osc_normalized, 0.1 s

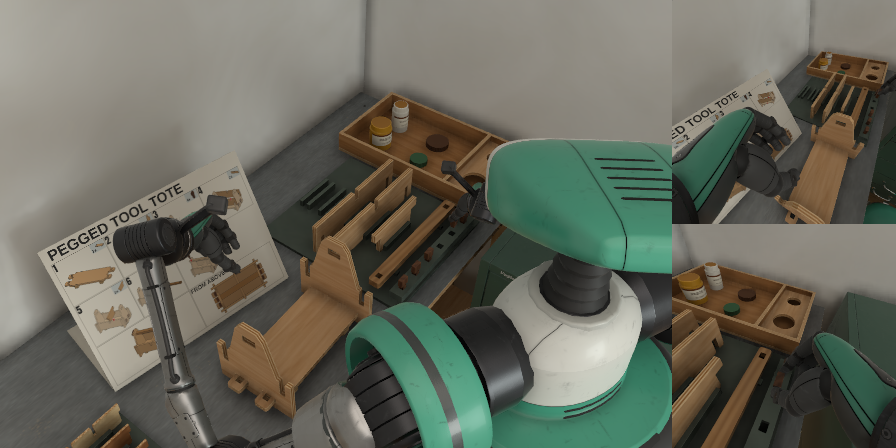R 538 -269 94, 43 20 -88, 43 -90 1, 7, tips 15 31 124, 15 62 125, 7 44 63, -10 41 57, -22 41 51. L 438 269 317, -14 -48 -87, -97 26 1, 34, tips 15 -23 124, 21 -71 125, 4 -71 125, -12 -72 122, -27 -74 109. Base. Camera -311 471 1131, 63 -33 -70, -46 -89 0

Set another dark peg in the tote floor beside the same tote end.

[-0.012, 0.056, 0.016, 0.001, 0.000, 0.078, 1.00, 0.000, 0.000, 0.000, 0.000, 0.000, 0.000, 0.000, 0.000, 0.000, 0.000, 0.000, 0.000, 0.000, 0.000, 0.000, 0.000, 0.000, 0.000, 0.000, 0.000, 0.000, 0.30, 0.000, 0.000, 0.000, 0.000, 0.000, 0.000, 0.000, 0.000, 0.000, 0.000, 0.000, 0.000, 0.000, 0.000, 0.000, 0.000, 0.000, 0.000]
